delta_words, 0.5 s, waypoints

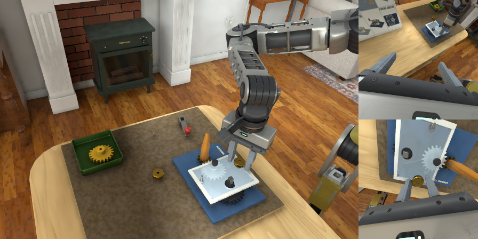R 172 531 484, 0 100 0, -81 0 58, 36. L 455 345 250, -73 67 16, 25 4 97, 110. Base. Camera 601, 3 64 77, 100 -4 0

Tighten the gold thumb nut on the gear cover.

R left 1 up 1 ccw 61 L right 0 B500500500
